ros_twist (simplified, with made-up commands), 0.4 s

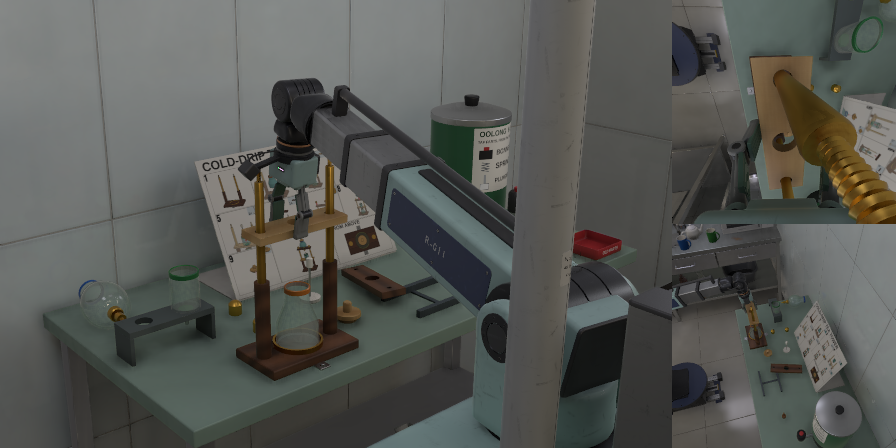R 705 -107 258, 15 0 -99, 99 2 15, 56. Base. Camera -512 799 791, 72 -60 -33, -64 -77 0

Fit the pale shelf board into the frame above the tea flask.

twist: {linear: {x: -0.003, y: 0.000, z: -0.120}, angular: {x: 0.00, y: -0.01, z: 0.00}}
gripper: {position: 0.046}
cmd_vel: {linear: {x: 0.000, y: 0.000}, angular: {z: 0.000}}
